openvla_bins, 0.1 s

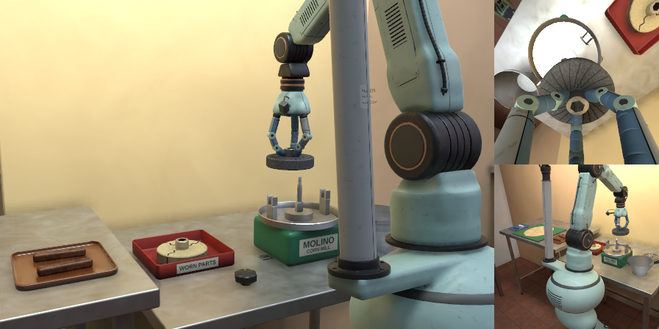R 109 -34 1227, -1 98 18, -68 -14 72, 25, tips 0 -20 145, 18 11 146, -18 10 146. Base. Camera 1232, 1 -98 -18

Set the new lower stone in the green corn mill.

133 132 119 128 128 128 18 128 128 128 128 128 128 128 128 128 128 128 128
